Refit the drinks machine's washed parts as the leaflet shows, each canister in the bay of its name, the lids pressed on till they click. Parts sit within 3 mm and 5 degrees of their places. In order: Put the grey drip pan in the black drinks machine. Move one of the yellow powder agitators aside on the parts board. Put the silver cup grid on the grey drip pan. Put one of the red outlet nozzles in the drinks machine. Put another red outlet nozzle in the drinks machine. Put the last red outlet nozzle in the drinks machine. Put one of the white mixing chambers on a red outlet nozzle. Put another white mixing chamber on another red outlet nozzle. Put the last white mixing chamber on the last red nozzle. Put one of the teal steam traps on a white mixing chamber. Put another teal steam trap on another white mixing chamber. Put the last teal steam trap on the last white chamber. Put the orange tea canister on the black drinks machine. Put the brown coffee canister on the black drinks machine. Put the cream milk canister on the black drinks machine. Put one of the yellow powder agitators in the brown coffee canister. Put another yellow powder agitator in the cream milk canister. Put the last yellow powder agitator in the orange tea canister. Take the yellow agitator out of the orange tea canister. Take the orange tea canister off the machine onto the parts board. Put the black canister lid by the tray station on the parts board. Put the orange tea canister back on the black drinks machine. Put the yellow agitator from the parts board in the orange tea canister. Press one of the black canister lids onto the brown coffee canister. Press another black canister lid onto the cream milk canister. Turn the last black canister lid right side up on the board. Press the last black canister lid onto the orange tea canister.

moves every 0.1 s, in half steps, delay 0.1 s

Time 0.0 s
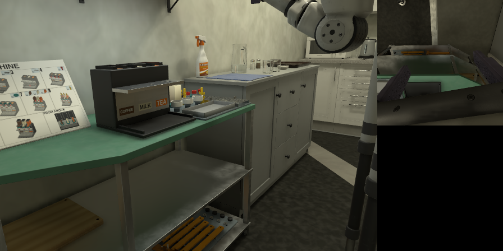C516 R532476419500600500455500411110e546447504

hold
B501498499
B504494497
B508488494
B512482491
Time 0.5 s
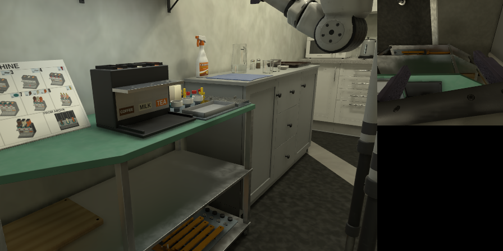C516 R532476422500600500455500411110e546447508

B516477489
B519472487
B521467484
B524463482
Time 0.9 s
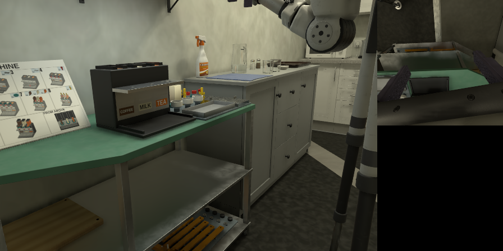C516 R530476437500600500452500412110e547447520

B526460480
B527458479
B528456479
B529456479
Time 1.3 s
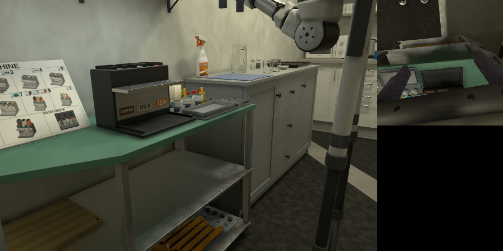C516 R529476468500600500446500416110e552447552

B528456479
B527457479
B526460480
B524463482
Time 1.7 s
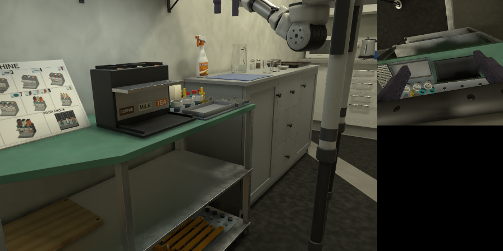C516 R530476494500600500442500419110e556447573

B522466484
B519470486
B516476488
B512482491
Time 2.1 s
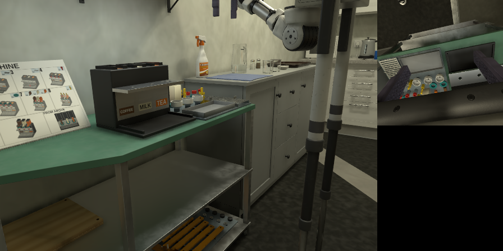C516 R532476518500600500438500422110e562447599

B509487493
B505493496
hold
hold
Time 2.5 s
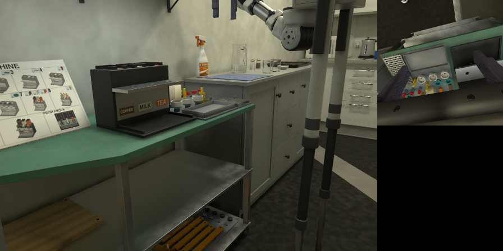C516 R532476524500600500437500423110e564447604

hold
hold
hold
hold
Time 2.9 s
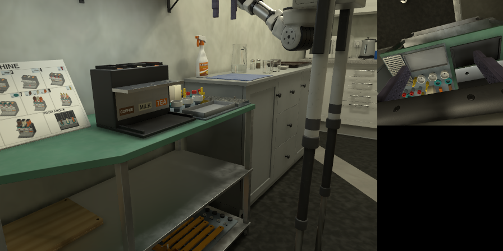C516 R532476524500600500437500423110e564447604

R503500496
R507498492497498499500
R512496484494494497500e483514498
R517494477493492495500e474518494
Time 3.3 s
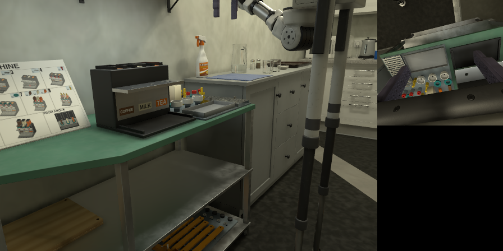C516 R533476522501600498438499421110e563448604

R521492472493492495500e470520492
R528490468490490494500e466522489
R534488467489488492500e461528487
R540486464487486489500e454534482
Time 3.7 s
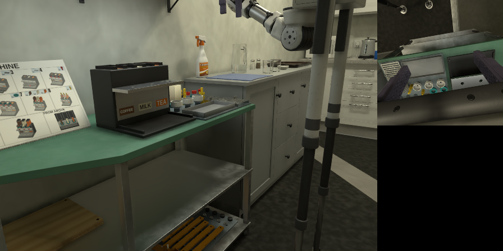C516 R539474515505600492444496417110e556453602

R544484464486482487500e449538478
R548482464483480486500e446542473
R555480467484480484500e440550467
R561478470485478481500e437552457
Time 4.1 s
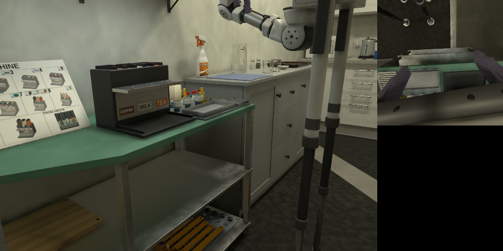C516 R548471509515597483454492412110e547459598

R564478476485476481500e438554450
R564478483486472478500e437560441
R564478492486470476500e437566432
R562476500488470475500e439570424
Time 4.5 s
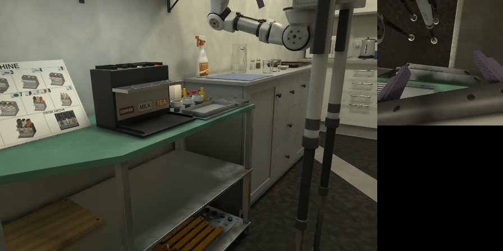C516 R563465504535591477471487405110e531474584

R559478508490468474500e445570414
R554480515492466473500e449578405
R547484522493464472500e458578395
R539488529495462471500e466584391
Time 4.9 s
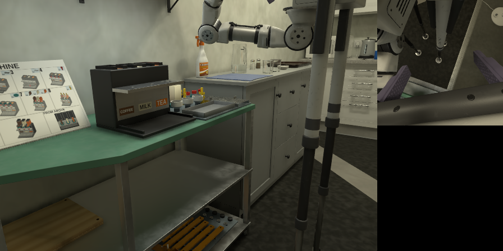C516 R574461507556581482492484402110e520489565

R529492536497462470500e478586384
R520490544501460469500e489580382
R513478559507460471500e500564376
R500458590518456474500e506534380
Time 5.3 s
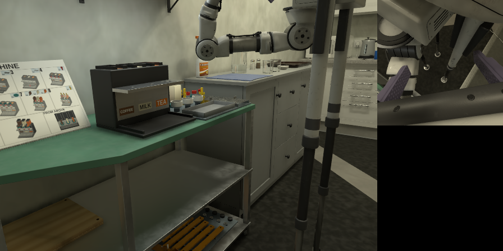C516 R579458517575566501516483403110e517505541

R479438622524454482500e509502389
R453436641528450493500e512482395
R424448646527448503500e517470399
R397472640521446513500e521470403
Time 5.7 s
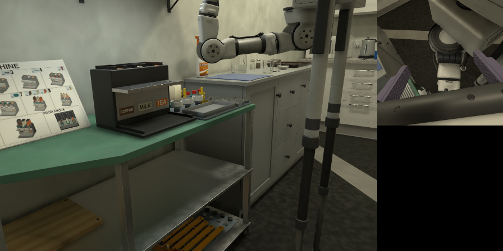C516 R573447540574558533543495410110e519505524

R379504632510444522500e527468409
R383544623496448525500e529476420
R406578610482458526500e524480441
R431606598474466524500e519490457
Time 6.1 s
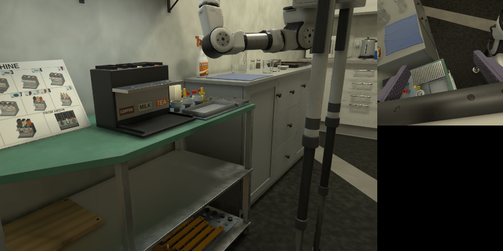C516 R547454569546569557574506433110e525498503

R446620583469472522500e518490462
R454630565469478522500
R456636545470484524500e519494464
R460636531472488523500
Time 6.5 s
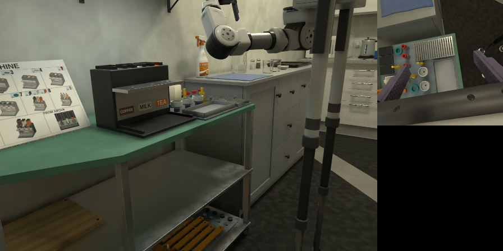C516 R538477582528584547583504444110e527498499

R466634512472490520500e525488459
R471630502474494519500
R478624489475498516500e524488461
R486618483477502515500
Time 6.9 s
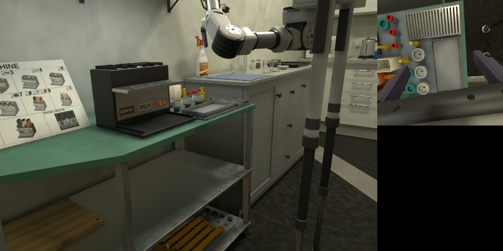C516 R530508584512595528585505448110e532498490

R490608474478504514500e522488469
R495600471481506511500
R499590469483506510500
R504582470486506508500
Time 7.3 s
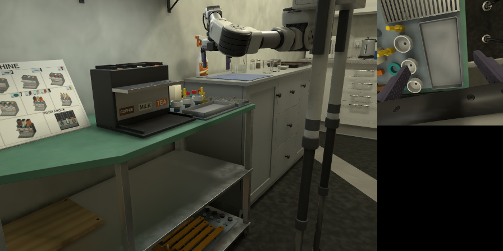C516 R528530578504599513583504444110e536499485

R507572468488506507500e516482475
R510562469489506504500e520468475
R509552472489506504500
R510546476492506502500
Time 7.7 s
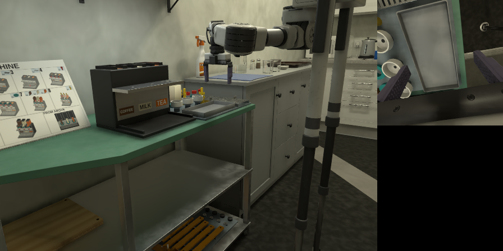C516 R530544572501600505580502440110e539496480

R509536479494506501500e510502490
R509528483494504501500e506494490
R508520489497504502500
R503512494
